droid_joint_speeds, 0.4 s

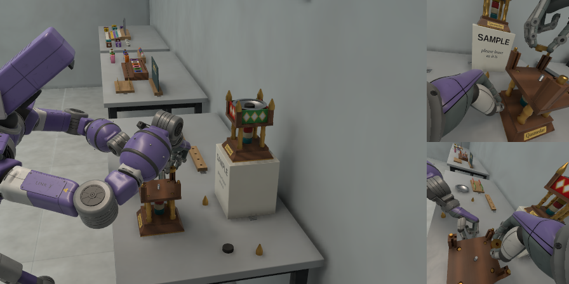R joints 110 33 -55 86 88 -80 2, 577 -56 198, -15 13 -98, 64 77 0, 21, tips 15 29 124, 23 64 126, 6 66 125, -10 42 56. L joints 90 51 -72 115 45 -39 88, 538 31 61, 0 -71 -71, -100 0 0, 0, tips 15 -38 124, 16 -56 126, 6 -44 74, -10 -40 66. Torso joints 340. Base. Camera 392 -1307 833, 23 89 -40, 97 -24 2

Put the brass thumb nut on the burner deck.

[-0.20, 0.18, 0.02, 0.43, -0.02, 0.08, 0.14, 0.93, 0.000, 0.000, 0.000, 0.000, 0.000, 0.000, 0.000, 0.000, 0.000, 0.000, 0.000, 0.000, 0.00, 0.00, 0.00, 0.00, 0.00, 0.00, 0.00, 1.00, 0.000, 0.000, 0.000, 0.000, 0.000, 0.000, 0.000, 0.000, 0.000, 0.000, 0.000, 0.000, 0.000, 0.000, 0.000, 0.000]
